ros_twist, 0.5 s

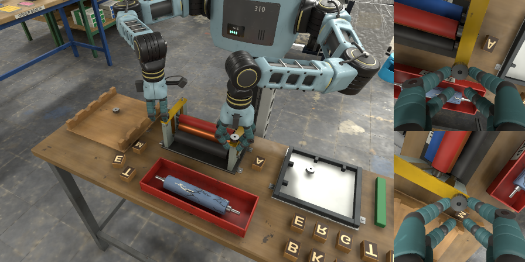R 520 -128 961, 0 0 -100, 85 53 0, 21, tips 18 -19 131, 19 18 131, -19 13 130, -19 -13 130. L 525 122 961, -1 0 -100, -27 96 0, 22, tips 18 20 131, 19 -18 131, -19 -15 130, -19 16 130. Base. Camera 1025 273 1469, -65 -35 -67, -46 89 -1

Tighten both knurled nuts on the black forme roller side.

right_twist: {linear: {x: -0.035, y: -0.001, z: 0.000}, angular: {x: -0.01, y: -0.01, z: -2.01}}
right_gripper: {position: 0.004}
right_thumb: {thumb_x: 0.000, thumb_y: 0.017, thumb_z: -0.009}
right_index: {index_x: 0.000, index_y: -0.024, index_z: -0.011}
right_middle: {middle_x: 0.000, middle_y: -0.021, middle_z: -0.012}
right_ring: {ring_x: 0.000, ring_y: 0.023, ring_z: -0.011}
left_twist: {linear: {x: -0.010, y: -0.036, z: 0.000}, angular: {x: 0.00, y: -0.01, z: -2.00}}
left_gripper: {position: 0.005}
left_thumb: {thumb_x: 0.000, thumb_y: -0.021, thumb_z: -0.007}
left_index: {index_x: 0.000, index_y: 0.030, index_z: -0.015}
left_middle: {middle_x: 0.000, middle_y: 0.030, middle_z: -0.015}
left_ring: {ring_x: 0.000, ring_y: -0.030, ring_z: -0.015}
cmd_vel: {linear: {x: 0.000, y: 0.000}, angular: {z: 0.000}}
